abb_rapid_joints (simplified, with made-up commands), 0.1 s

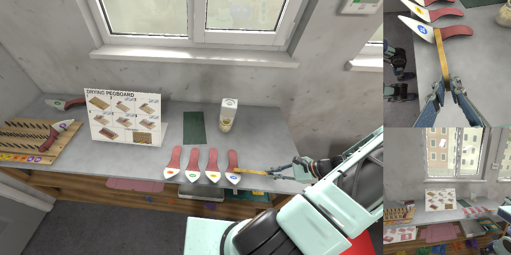R joints 53 54 0 107 43 49 -3, 366 -204 36, 22 57 -79, 97 -3 24, 13. Torso joints 403. Base. Head 6 49. Camera -2 142 757, 66 7 -75, 10 -99 0
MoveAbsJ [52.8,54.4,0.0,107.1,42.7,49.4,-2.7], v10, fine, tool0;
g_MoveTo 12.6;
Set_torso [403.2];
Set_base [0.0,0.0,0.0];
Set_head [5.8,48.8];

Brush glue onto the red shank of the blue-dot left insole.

MoveAbsJ [50.5,52.5,1.2,113.0,46.8,45.3,-4.9], v300, fine, tool0;
g_MoveTo 8.5;
Set_base [0.0,0.2,0.0];
Set_head [5.6,48.7];
